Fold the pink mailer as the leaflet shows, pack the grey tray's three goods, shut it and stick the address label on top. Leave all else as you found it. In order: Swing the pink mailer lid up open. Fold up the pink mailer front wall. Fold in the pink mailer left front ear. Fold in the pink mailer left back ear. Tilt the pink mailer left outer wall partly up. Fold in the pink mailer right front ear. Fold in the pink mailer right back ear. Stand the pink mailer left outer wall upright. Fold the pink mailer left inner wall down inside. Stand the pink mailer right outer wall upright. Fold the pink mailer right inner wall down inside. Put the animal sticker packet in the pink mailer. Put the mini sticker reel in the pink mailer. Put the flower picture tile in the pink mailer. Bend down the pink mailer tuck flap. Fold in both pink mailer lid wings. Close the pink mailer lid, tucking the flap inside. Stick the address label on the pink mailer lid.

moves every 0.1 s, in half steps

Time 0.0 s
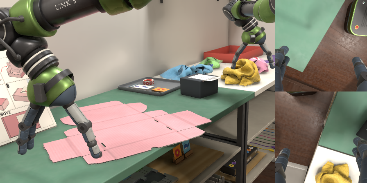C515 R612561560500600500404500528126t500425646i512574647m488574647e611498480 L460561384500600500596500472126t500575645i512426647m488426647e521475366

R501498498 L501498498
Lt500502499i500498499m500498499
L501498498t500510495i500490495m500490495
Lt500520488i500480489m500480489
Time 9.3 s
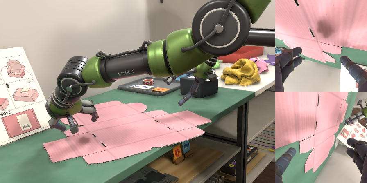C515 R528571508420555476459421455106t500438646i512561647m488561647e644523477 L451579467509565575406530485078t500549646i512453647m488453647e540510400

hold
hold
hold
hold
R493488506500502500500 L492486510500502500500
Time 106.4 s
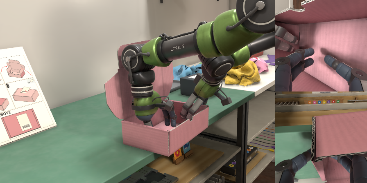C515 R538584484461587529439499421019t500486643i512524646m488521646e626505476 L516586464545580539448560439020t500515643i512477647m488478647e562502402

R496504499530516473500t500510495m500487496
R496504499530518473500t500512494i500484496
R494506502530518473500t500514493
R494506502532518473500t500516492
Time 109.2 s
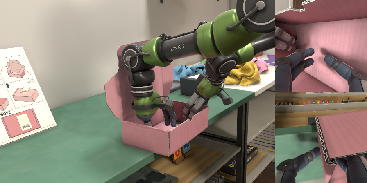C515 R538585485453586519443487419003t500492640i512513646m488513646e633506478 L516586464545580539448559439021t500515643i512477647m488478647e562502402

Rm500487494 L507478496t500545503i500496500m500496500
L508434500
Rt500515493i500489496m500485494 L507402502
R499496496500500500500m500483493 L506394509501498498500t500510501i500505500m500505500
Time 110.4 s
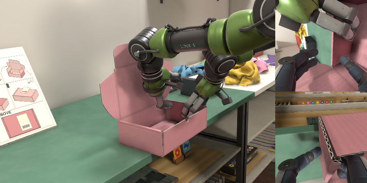C515 R537585484453586519443486419004t500494640i512515647m488514646e633506478 L526564488550544575460588475044t500548646i512486647m488486647e569504397

Rt500508497i500490497m500487495 L508496514t500496500i500505500m500504500
Lt500496500i500503500m500503500
L502500501502500499500t500496500
L502500499t500496500
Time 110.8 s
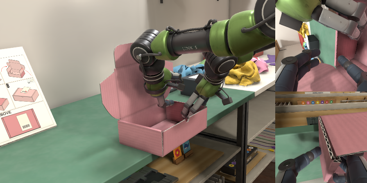C515 R537585484452586519443486419004t500493641i512514647m488514647e633506478 L526564489549542576460589477036t500543646i512490647m488490647e570504396

Lt500495500
Lt500495500
Lt500495500
Lt500495500
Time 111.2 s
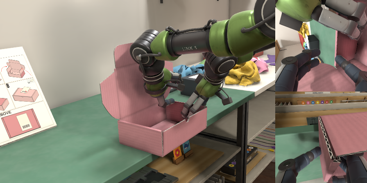C515 R537585484452586519443486419004t500493641i512514647m488514647e633506478 L526564489550542576460589477030t500537646i512490647m488490647e570504396

L504500501t500495500
Lt500495500
Lt500494500
Lt500494500
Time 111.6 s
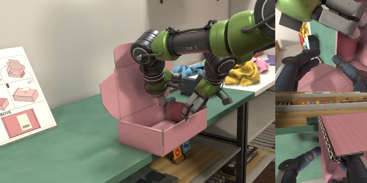C515 R537585484452586519443486419004t500493641i512514647m488514647e633506478 L526564489550542576460589477024t500531646i512490647m488490647e570504396

Lt500494500
Lt500494500
Lt500494500
Lt500494500
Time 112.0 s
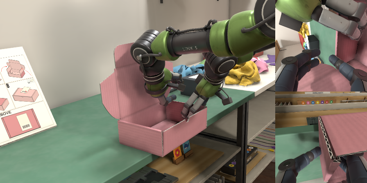C515 R537585484452586519443486419004t500493641i512514647m488514647e633506478 L526564489550542576460589477016t500524646i512490647m488490647e570504396

Lt500494500
Lt500494500
Lt500494500
Lt500494500
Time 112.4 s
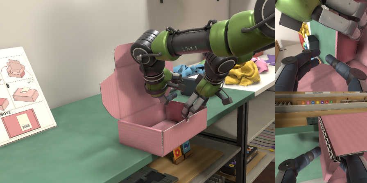C515 R537585484452586519443486419004t500493641i512514647m488514647e633506478 L526564489550542576460589477009t500516646i512490647m488490647e570504396

L503502503500502500500t500494500
Rt500508497i500490496m500486494 L509514512500506500500t500497499i500502499m500502499
L514530521500510500500t500495497i500505498m500505498
L513540517t500498500i500500499m500499500
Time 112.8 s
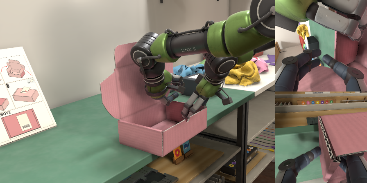C515 R537585484452586519443486419004t500493641i512514647m488514646e633506478 L528567491552541575460589479001t500511644i512493646m488493646e569504398

R502500499502502499500 L509544510500506500500i500499501m500498501
R499500498511508493500 L504544501t500501501
R499502496519514487500 L503546495
R497502495526520481500 L504550491t500509503
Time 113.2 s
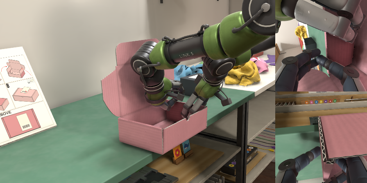C515 R537585484457586526439494421004t500493641i512514647m488514646e630506477 L527572492553541574459589480000t500497639i512490647m488490647e566503401

R497502495525522479500t500509496i500489495 L503552487t500515507
R497502497519516485500t500511495i500487495m500484493 L507544488t500522510
Rt500514493i500485493m500482491 L510538489t500528512i500501499m500502499
Rt500515492m500481491 Lt500535514
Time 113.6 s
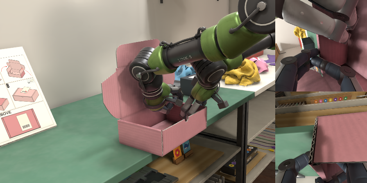C515 R537585484467586538433507426004t500492642i512514646m488514646e620504473 L526575491553541575459589481000t500490635i512487648m488487648e564502402

Lt500540515
Lt500545516i500504499
Lt500550516i500505498
Lt500553516
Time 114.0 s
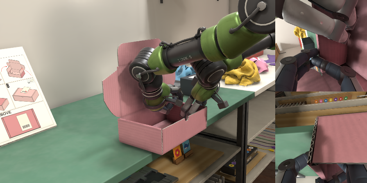C515 R537585484467586538433507426004t500492642i512514646m488513646e619504473 L526575491553541575459589481000t500491635i512487648m488488647e564502402

Li500506498
Li500506498
L515528496i500504499
Rt500513494i500487495m500483492 L514514496t500554514i500496499m500495499
Rt500511495i500489495m500484493 L514492496
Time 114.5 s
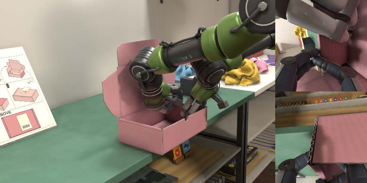C515 R537585484467586538433507426004t500492642i512514646m488513646e619504473 L526574491553540575459589481000t500495637i512487647m488487647e564502402

Rt500510496i500489496m500485493 L511470495t500554513
Rt500509496i500490496m500486493 L509456495t500553510m500498500
R507502511499498498500m500486494 L508448492
R517502526501496498500i500491497 L505442486
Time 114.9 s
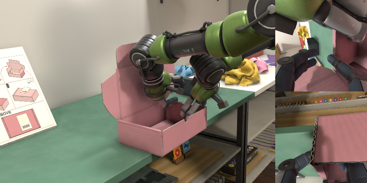C515 R537585484467587538433507426005t500492642i512514646m488514646e619504473 L527566490553541574459589480026t500527648i512484647m488484646e567504399

R528502542502494499500m500486494 L507442463
R533500553502492499500 L512442437499502502500t500516500
R535500555501492502500t500508497m500487494 L515446415496506516500t500481499
R537500554500490500500 L513456401488514534500t500472497
